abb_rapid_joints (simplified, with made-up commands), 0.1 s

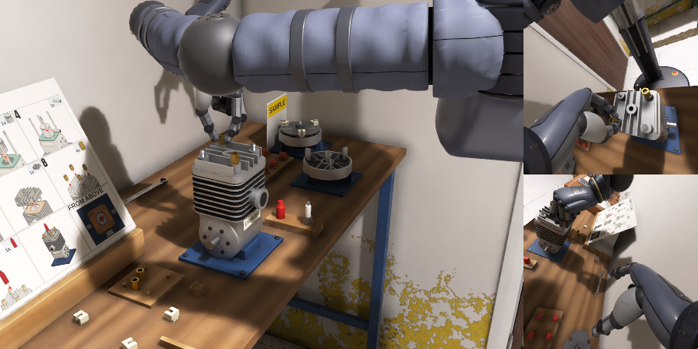R joints 107 57 -112 75 130 -61 -54, 600 -326 1092, 0 0 -100, 48 88 0, 96, tips 15 -12 123, 24 104 125, 7 106 125, -10 40 66, -21 39 59. L joints 84 0 -88 54 120 -96 -102, 493 -64 1016, 1 -1 -100, 92 38 0, 6, tips 15 -36 124, 24 -57 125, 6 -57 125, -10 -43 56, -22 -42 51. Torso joints 753. Base. Camera 176 841 1380, 24 -88 -42, -97 -25 -1
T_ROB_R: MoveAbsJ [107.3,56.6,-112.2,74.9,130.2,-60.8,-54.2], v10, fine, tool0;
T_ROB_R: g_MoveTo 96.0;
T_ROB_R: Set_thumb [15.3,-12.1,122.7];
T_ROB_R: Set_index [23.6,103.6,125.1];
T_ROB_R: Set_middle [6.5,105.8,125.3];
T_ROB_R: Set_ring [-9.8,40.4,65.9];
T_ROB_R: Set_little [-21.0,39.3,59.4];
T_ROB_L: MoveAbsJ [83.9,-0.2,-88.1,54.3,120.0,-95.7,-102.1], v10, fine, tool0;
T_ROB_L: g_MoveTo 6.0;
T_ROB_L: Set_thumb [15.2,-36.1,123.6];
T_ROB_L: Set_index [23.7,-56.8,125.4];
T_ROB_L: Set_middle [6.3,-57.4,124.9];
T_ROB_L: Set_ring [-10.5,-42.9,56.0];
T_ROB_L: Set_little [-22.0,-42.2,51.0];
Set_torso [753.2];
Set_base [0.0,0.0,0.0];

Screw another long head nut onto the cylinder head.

T_ROB_R: MoveAbsJ [106.7,56.5,-112.2,74.7,130.3,-60.4,-54.6], v30, fine, tool0;
T_ROB_R: Set_thumb [15.2,-12.2,122.7];
T_ROB_R: Set_index [23.7,105.3,124.4];
T_ROB_R: Set_middle [6.6,106.0,125.3];
T_ROB_R: Set_ring [-9.8,40.5,66.0];
T_ROB_R: Set_little [-20.6,39.3,59.3];
T_ROB_L: MoveAbsJ [84.8,-11.7,-91.3,39.5,114.5,-111.4,-130.4], v600, fine, tool0;
T_ROB_L: g_MoveTo 0.0;
T_ROB_L: Set_thumb [13.7,-45.8,120.1];
T_ROB_L: Set_index [22.3,-50.1,123.0];
T_ROB_L: Set_middle [5.8,-51.6,122.8];
T_ROB_L: Set_ring [-10.7,-43.2,55.9];
T_ROB_L: Set_little [-21.6,-42.2,50.9];
Set_torso [757.3];
Set_base [0.1,0.0,0.0];
